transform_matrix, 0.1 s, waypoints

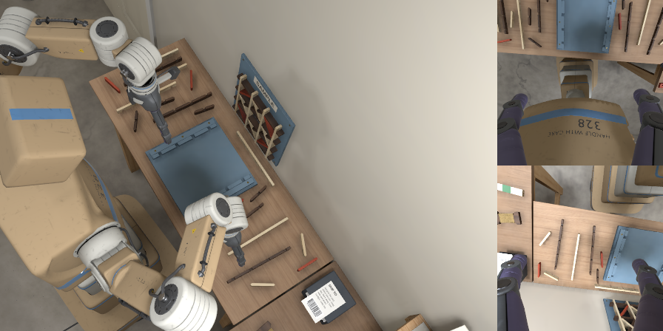R 271 -360 1196, 0 0 -100, 0 100 0, 126, tips 0 -74 146, 0 74 147. L 280 -45 1383, 0 0 -100, 0 -100 0, 126, tips 0 75 146, 0 -74 147. Base. Camera 45 -535 2444, 30 22 -93, 77 -63 10
right matrix: -1.000 -0.001 -0.001 0.271 -0.001 1.000 0.003 -0.360 0.001 0.003 -1.000 1.196; gripper: 0.126; thumb: 0.000 -0.074 0.146; index: 0.000 0.074 0.147
left matrix: 1.000 0.001 -0.002 0.280 0.001 -1.000 0.002 -0.045 -0.002 -0.002 -1.000 1.383; gripper: 0.126; thumb: 0.000 0.075 0.146; index: 0.000 -0.074 0.147
base: 0.000 0.000 0.000

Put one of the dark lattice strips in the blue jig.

right matrix: -1.000 -0.001 0.000 0.271 -0.001 1.000 0.002 -0.359 0.000 0.002 -1.000 1.196
left matrix: 1.000 0.001 -0.001 0.281 0.001 -1.000 0.001 -0.045 -0.001 -0.001 -1.000 1.382
base: 0.054 -0.017 -0.042
